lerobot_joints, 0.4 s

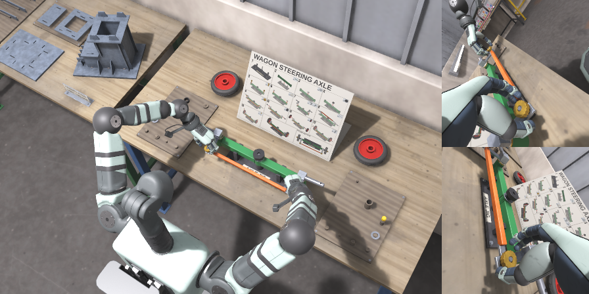R joints 152 28 5 121 -5 -6 -56, 484 -185 113, 5 1 -100, 74 67 5, 40, tips 13 13 105, 20 66 106, 5 66 106, -8 34 55. L joints 140 27 11 100 -12 -45 -90, 484 174 114, 2 1 -100, 1 100 1, 41, tips 13 -12 104, 20 -66 105, 6 -66 105, -9 -33 55. Torso joints 706. Base. Camera -189 -553 1743, 37 36 -86, 55 -83 -11
{"right_j1.pos": 151.8, "right_j2.pos": 27.6, "right_j3.pos": 5.3, "right_j4.pos": 120.5, "right_j5.pos": -5.0, "right_j6.pos": -5.6, "right_j7.pos": -55.8, "right_grip.pos": 50, "right_thumb_x.pos": 12.8, "right_thumb_y.pos": 13.0, "right_thumb_z.pos": 104.5, "right_index_x.pos": 20.3, "right_index_y.pos": 66.0, "right_index_z.pos": 105.6, "right_middle_x.pos": 5.1, "right_middle_y.pos": 66.0, "right_middle_z.pos": 105.5, "right_ring_x.pos": -8.1, "right_ring_y.pos": 34.1, "right_ring_z.pos": 55.1, "left_j1.pos": 140.2, "left_j2.pos": 27.2, "left_j3.pos": 11.3, "left_j4.pos": 99.6, "left_j5.pos": -11.9, "left_j6.pos": -44.8, "left_j7.pos": -90.5, "left_grip.pos": 51, "left_thumb_x.pos": 12.8, "left_thumb_y.pos": -12.5, "left_thumb_z.pos": 104.0, "left_index_x.pos": 20.1, "left_index_y.pos": -66.1, "left_index_z.pos": 105.5, "left_middle_x.pos": 6.0, "left_middle_y.pos": -65.8, "left_middle_z.pos": 105.0, "left_ring_x.pos": -8.5, "left_ring_y.pos": -33.5, "left_ring_z.pos": 55.1, "t1.pos": 705.8, "forward.pos": 0.0, "left.pos": 0.0, "turn_left.pos": 0.0}

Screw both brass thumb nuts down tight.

{"right_j1.pos": 151.9, "right_j2.pos": 27.7, "right_j3.pos": 5.1, "right_j4.pos": 120.5, "right_j5.pos": -5.0, "right_j6.pos": -5.8, "right_j7.pos": -55.9, "right_grip.pos": 50, "right_thumb_x.pos": 12.8, "right_thumb_y.pos": 12.8, "right_thumb_z.pos": 104.5, "right_index_x.pos": 20.3, "right_index_y.pos": 65.4, "right_index_z.pos": 105.6, "right_middle_x.pos": 5.0, "right_middle_y.pos": 66.1, "right_middle_z.pos": 105.5, "right_ring_x.pos": -8.1, "right_ring_y.pos": 34.0, "right_ring_z.pos": 54.7, "left_j1.pos": 140.0, "left_j2.pos": 27.0, "left_j3.pos": 11.3, "left_j4.pos": 99.5, "left_j5.pos": -11.8, "left_j6.pos": -44.8, "left_j7.pos": -90.5, "left_grip.pos": 52, "left_thumb_x.pos": 12.7, "left_thumb_y.pos": -12.6, "left_thumb_z.pos": 104.0, "left_index_x.pos": 20.1, "left_index_y.pos": -66.3, "left_index_z.pos": 105.4, "left_middle_x.pos": 6.0, "left_middle_y.pos": -68.8, "left_middle_z.pos": 107.0, "left_ring_x.pos": -8.6, "left_ring_y.pos": -33.8, "left_ring_z.pos": 54.9, "t1.pos": 705.6, "forward.pos": 0.0, "left.pos": -0.1, "turn_left.pos": 0.0}
